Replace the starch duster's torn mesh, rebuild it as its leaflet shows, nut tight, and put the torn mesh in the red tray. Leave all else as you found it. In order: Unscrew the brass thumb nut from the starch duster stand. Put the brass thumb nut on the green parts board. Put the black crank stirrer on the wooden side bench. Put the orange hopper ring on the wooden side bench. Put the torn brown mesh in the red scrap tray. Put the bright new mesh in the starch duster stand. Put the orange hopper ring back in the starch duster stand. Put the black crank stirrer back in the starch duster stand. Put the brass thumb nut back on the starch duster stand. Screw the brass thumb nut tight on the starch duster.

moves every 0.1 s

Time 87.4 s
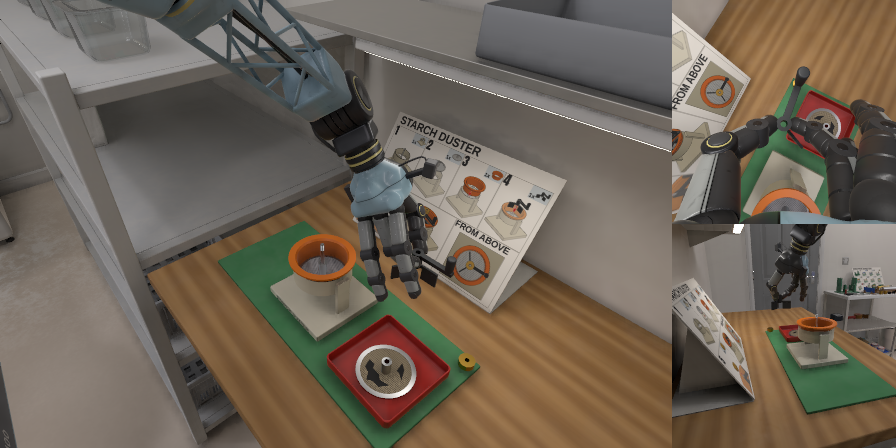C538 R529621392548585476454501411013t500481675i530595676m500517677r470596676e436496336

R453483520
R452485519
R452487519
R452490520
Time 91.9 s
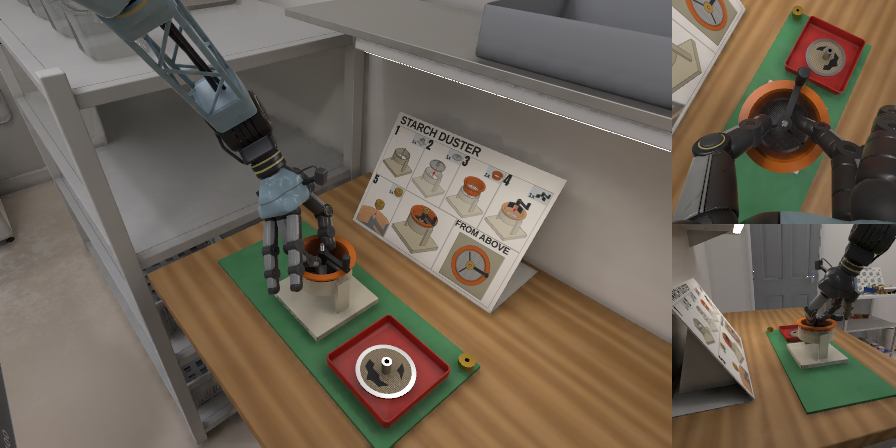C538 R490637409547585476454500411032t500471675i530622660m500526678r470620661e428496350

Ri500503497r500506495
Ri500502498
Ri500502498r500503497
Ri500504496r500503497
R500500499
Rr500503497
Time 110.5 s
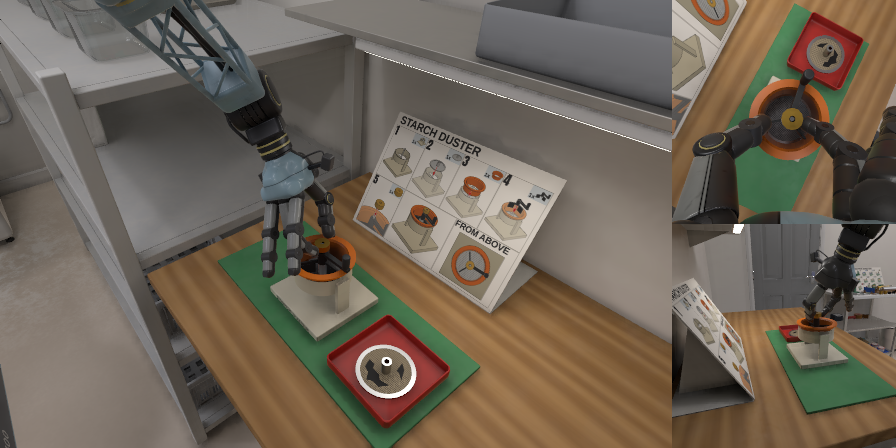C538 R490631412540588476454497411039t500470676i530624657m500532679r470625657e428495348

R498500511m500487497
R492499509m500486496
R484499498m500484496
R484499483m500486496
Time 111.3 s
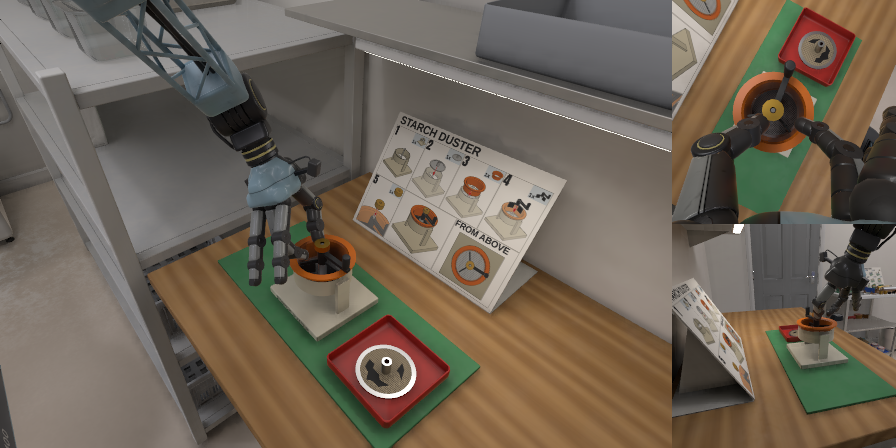C538 R485631407541588477455497411035t500468677i530624657m500526678r470625657e424491345

R519501493t500503499
R516501487t500504499
R511501482t500507499
R510500489t500510498
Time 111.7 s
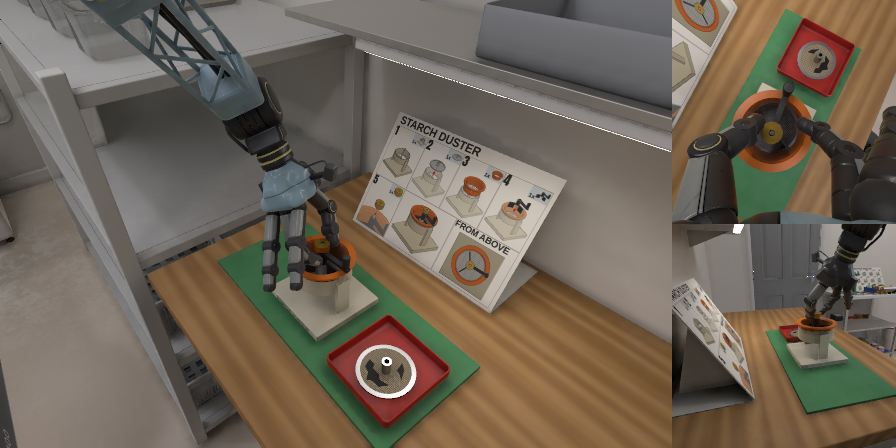C538 R492631403540588476454497411041t500463677i530624657m500527678r470625657e426492343

R515500502t500512498
R516501517t500512497
R510501526t500505499
R499500522t500499500
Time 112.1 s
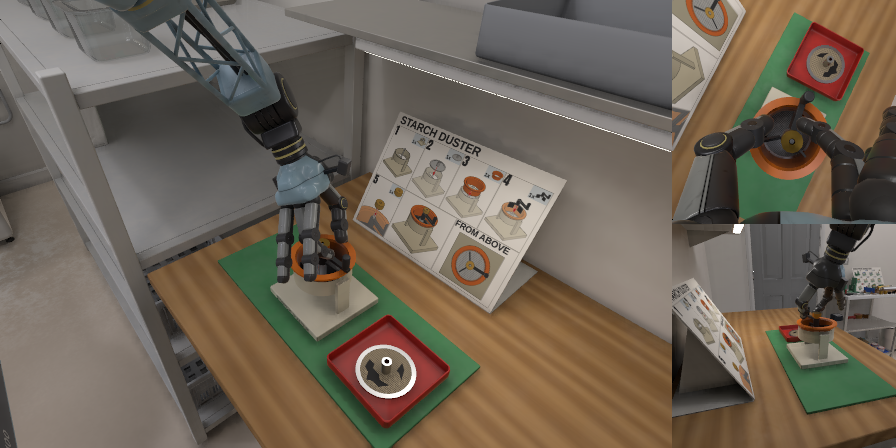C538 R497631410540588475454496411031t500474675i530624657m500528679r470625657e430496346

R490499509t500496501
R485500501m500497499
R481500504m500496498
R483499512m500494498
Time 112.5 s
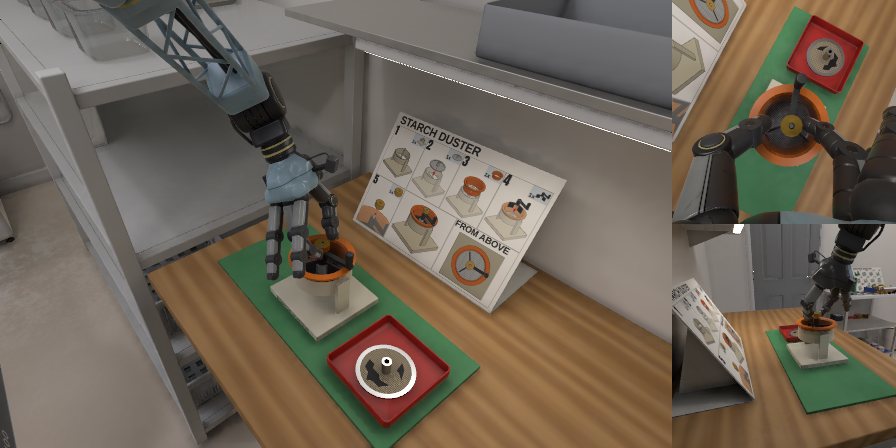C538 R491631411541588476454497411040t500471676i530624657m500534680r470625657e429495348

R490499516m500492497
R491500509m500490497
R484500496m500487497
R483499483m500488497
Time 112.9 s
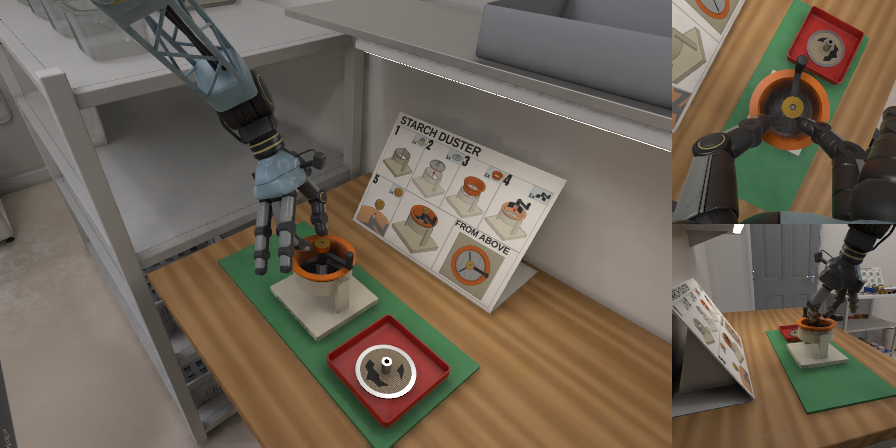C538 R485631413541588476454497411032t500470676i530624657m500525677r470625657e427494349

R490499473m500497500
R501500478m500503501
R509501491
R516501497
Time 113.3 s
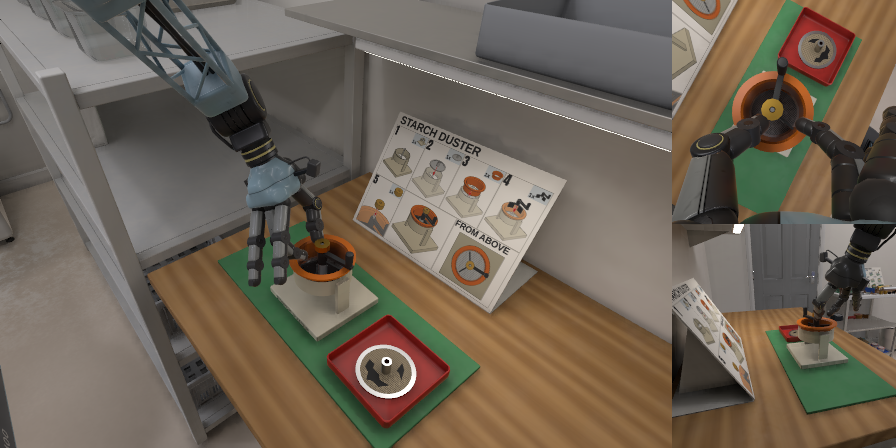C538 R485631407541588477455497411035t500468676i530624657m500526677r470625657e424491345

R520501494t500503500m500502501
R518500487
R512500481t500506499
R511501487t500509498
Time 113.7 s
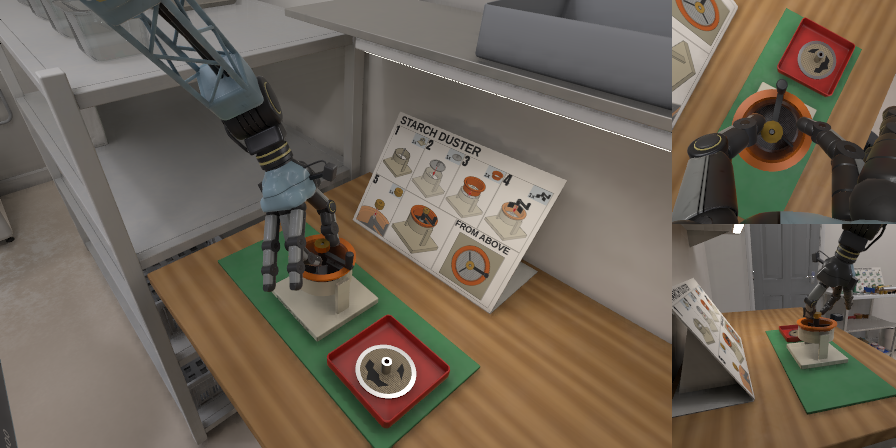C538 R491631403541588476454497411043t500462677i530624657m500528678r470625657e426492343

R516501502t500512498
R516501516t500513498
R510500526t500505499
R499499522t500499500
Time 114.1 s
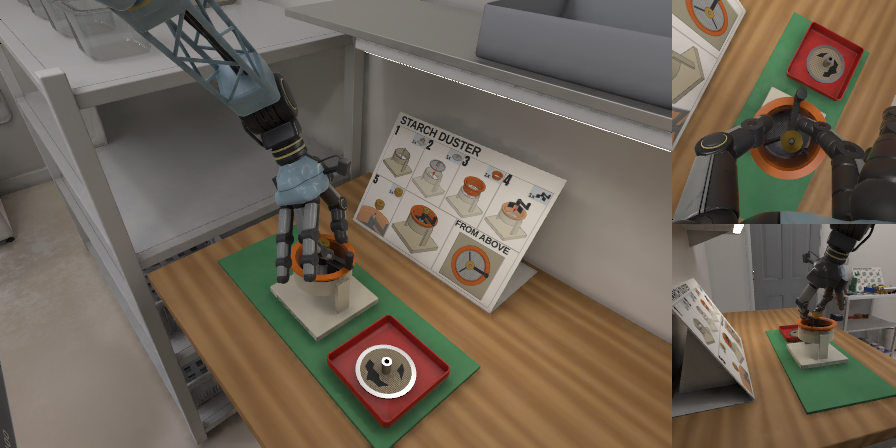C538 R497631410540588476454496411032t500474675i530624657m500528679r470625657e430495346

R490500509
R485500501t500497500m500497499
R482499504m500495498
R484499511m500494498
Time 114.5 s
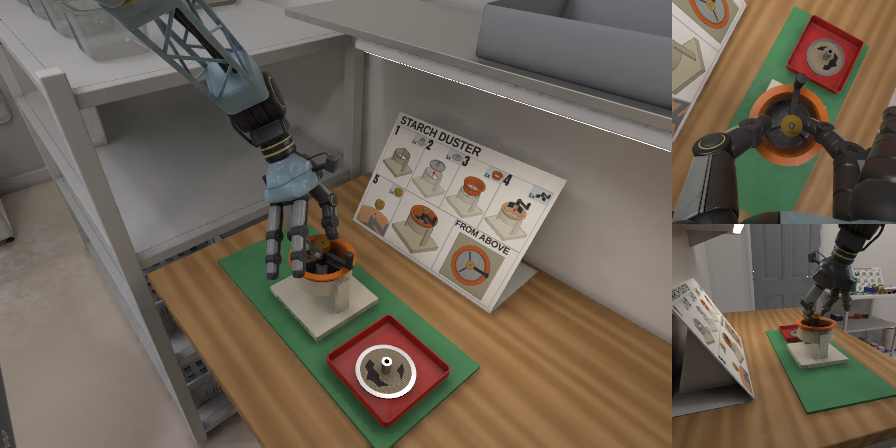C538 R491631411541588476454497411040t500471676i530624657m500534679r470625657e428495348

R490500516m500492497
R490500509m500490497
R484500496m500487497
R483499483m500488498
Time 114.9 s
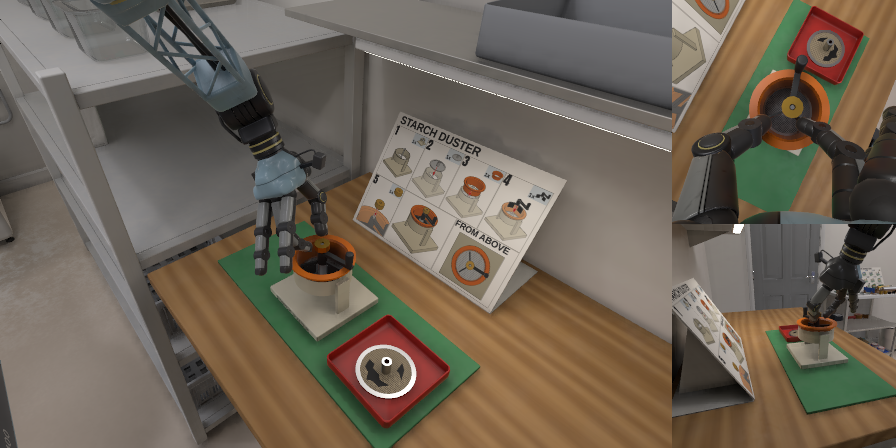C538 R485631413541588476454497411031t500470676i530624657m500525677r470625657e426494349

R490500474m500498500
R501500478m500503501
R510500491m500505501
R516500497t500502500m500504501
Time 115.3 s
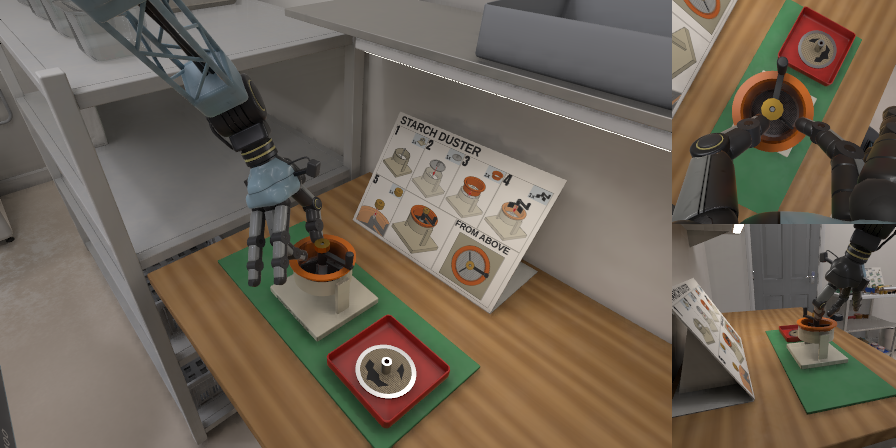C538 R485631407541588477455497411035t500468676i530624657m500526677r470625657e424491345

R520501494
R517501487t500503500
R512501481t500506499
R512500487t500509499
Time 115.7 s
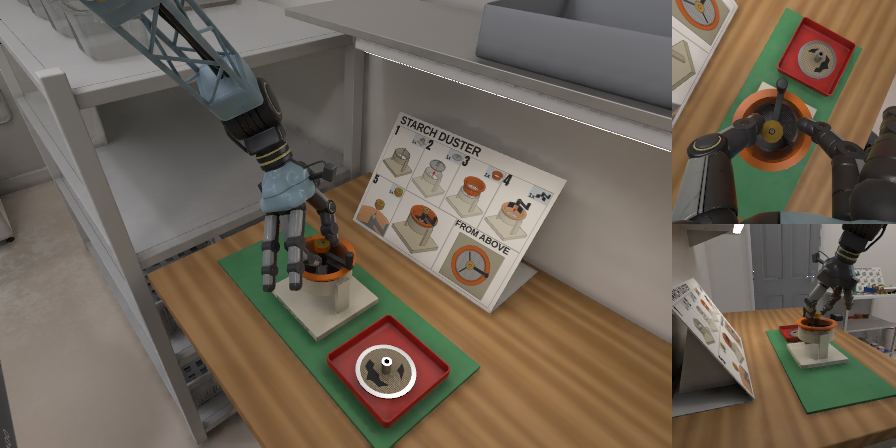C538 R491631403541588476454497411043t500462677i530624657m500527678r470625657e426492343

R516500501t500512498
R516501516t500513498
R510501527t500505499
R499500522t500499500
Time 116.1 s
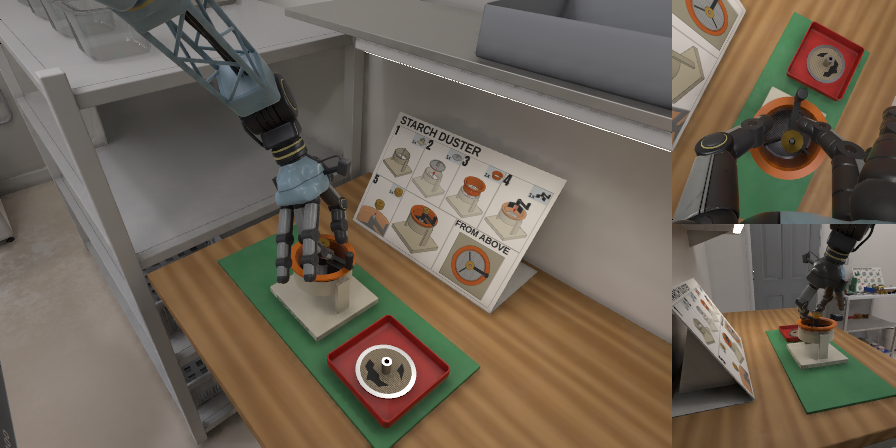C538 R497632410540588476454496411032t500474676i530624657m500529678r470625657e430496346

R490500508t500497500
R485500498
R482499495t500498500m500495499
R486499495500497500500m500494499
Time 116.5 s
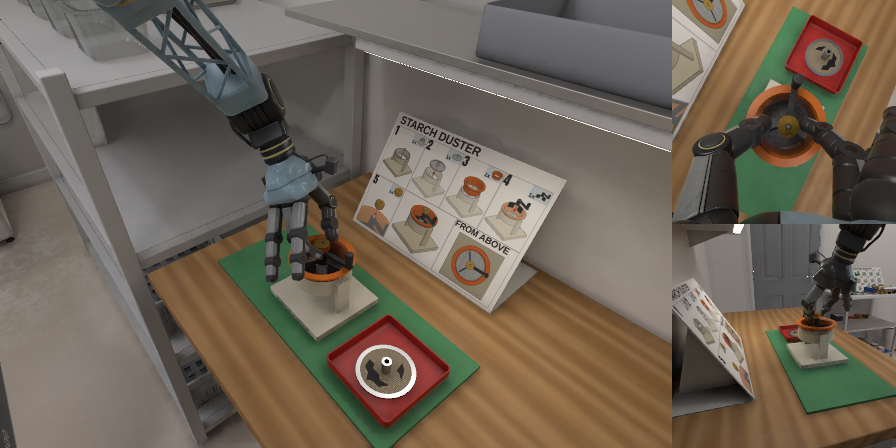C538 R491631409541588476454497411035t500471676i530624657m500529678r470625657e428494347

R494500495500491500500
R499500496500487500500m500499500
R499499498500486500500m500501500
R499499499500490500500
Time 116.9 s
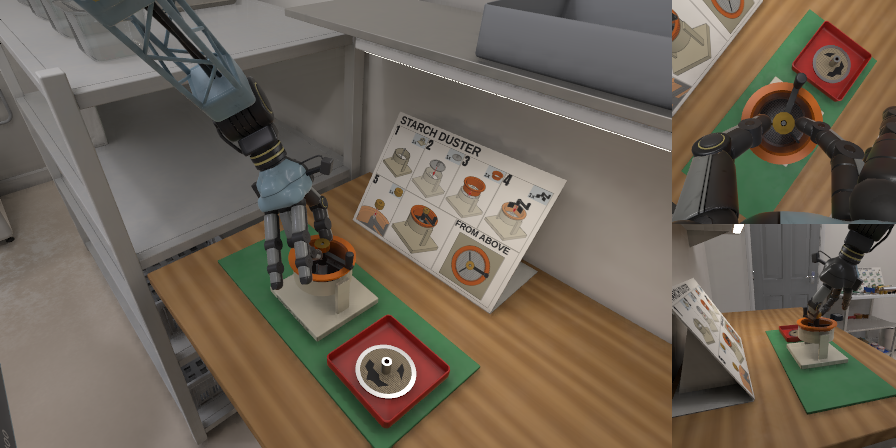C538 R490631408545588483471496404033t500470676i530624657m500527678r470625657e425492344

R500500500500495500500
hold
hold
R500500499
hold
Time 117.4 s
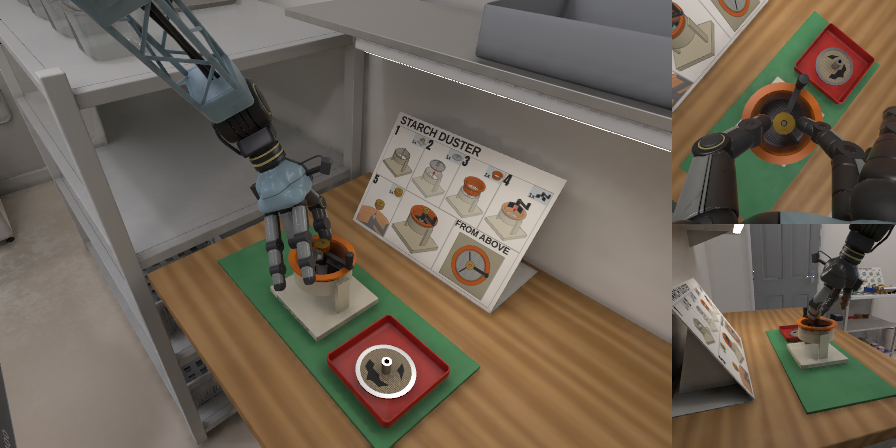C538 R490632408545588484474496404034t500470676i530624657m500527678r470625657e425491343

hold
hold
R501500499
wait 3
Rt500503500m500496500
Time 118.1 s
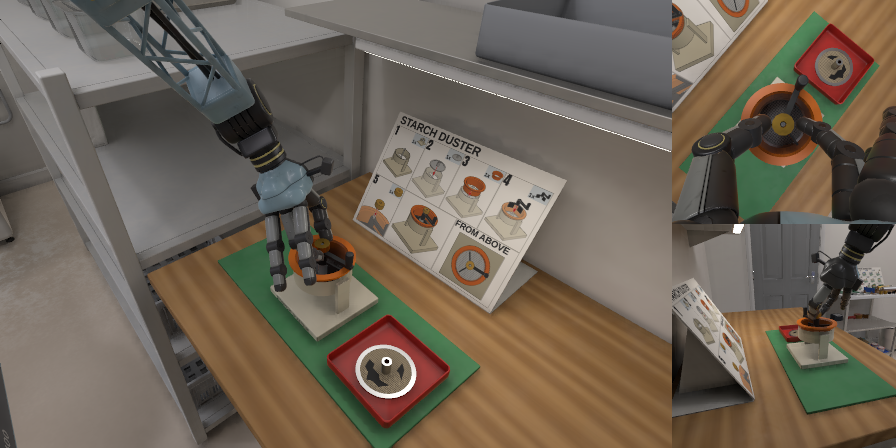C538 R490632408545588484474496404034t500470676i530624657m500527678r470625657e425491343

Rt500507500m500495500
Rt500510500m500495500
Rt500499500m500495500
Rt500501500m500499500
Rt500511496i500497503m500482494r500497503
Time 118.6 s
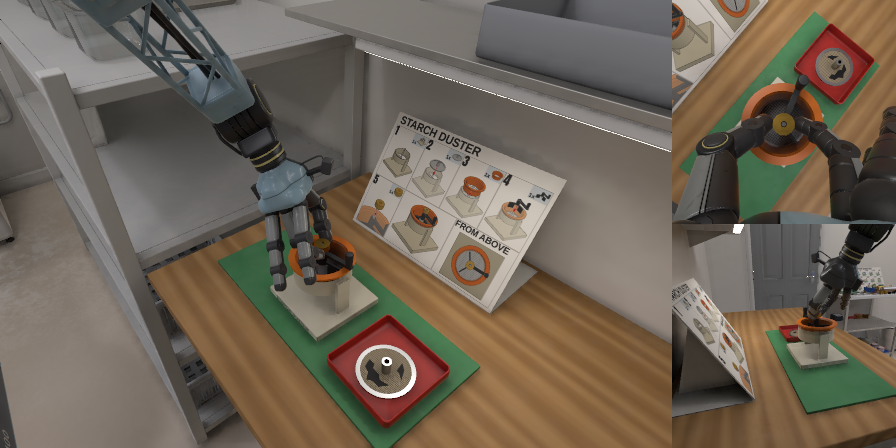C538 R490632408545588484474496404027t500473676i530624657m500523679r470625657e425491343

Rt500524491i500493506m500468485r500494506
Rt500531485m500458476r500493506
R499500500500503501500t500530486i500492506m500459477r500492506
R499499500500508500500i500492506r500492506
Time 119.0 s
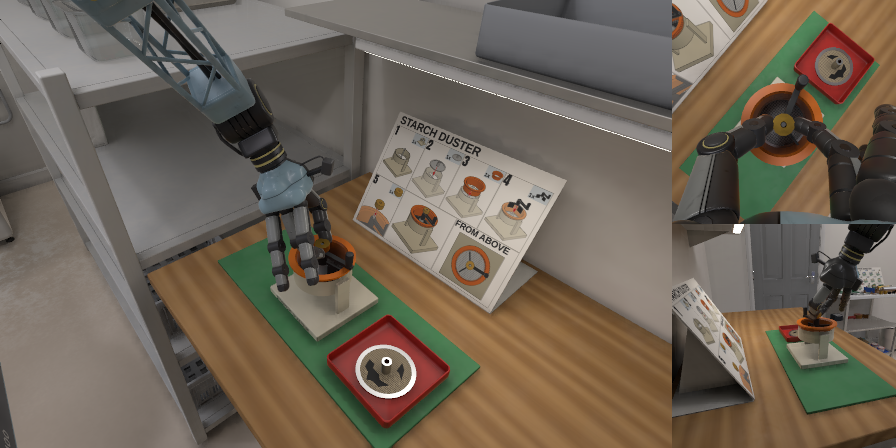C538 R490632408544588484472496404022t500476675i530617663m500521677r470618663e425491343

R500499500500511500500t500530487i500492506r500492506
R500499501500512500500i500492505m500458477r500492505
R500499500500513500500i500492505r500492505
R500499500500513500500i500492505r500492505
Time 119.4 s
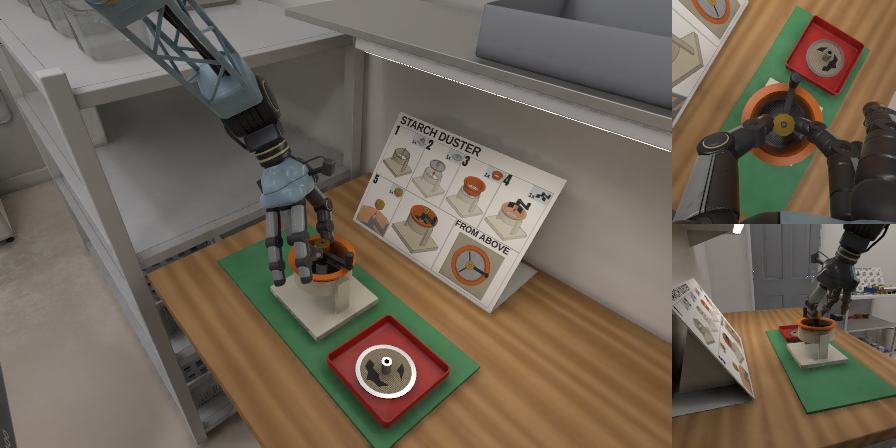C538 R490632408541588477456497410022t500476675i530607670m500521678r470607670e427493346

R500499500500511500500i500492505r500492505
R500499500500508500500
R499499500500506500500
R499499500500505500500
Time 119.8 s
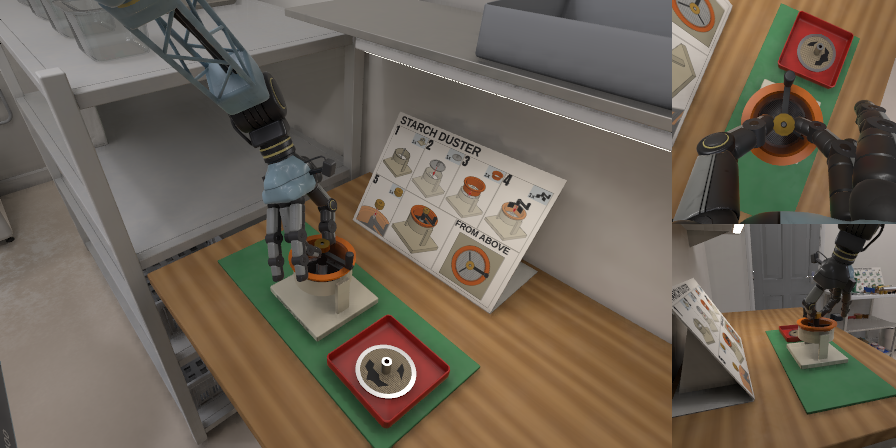C538 R490632409538588472446496416022t500476675i530600675m500521678r470600675e428495348

R500499500500505500500
R500499500500505500500
R500500500500500500500t500529487i500500499m500459478
hold
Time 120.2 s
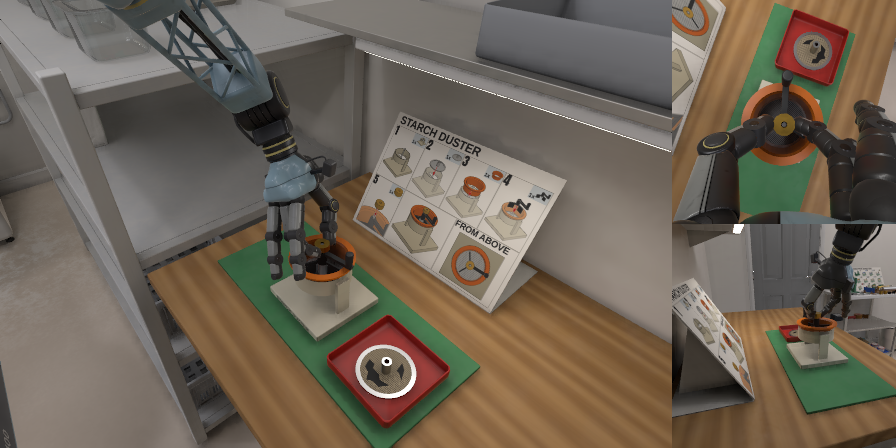C538 R491632409537588471443496418022t500476675i530599675m500521678r470600675e429496349

Ri500499500
Ri500496502
hold
hold
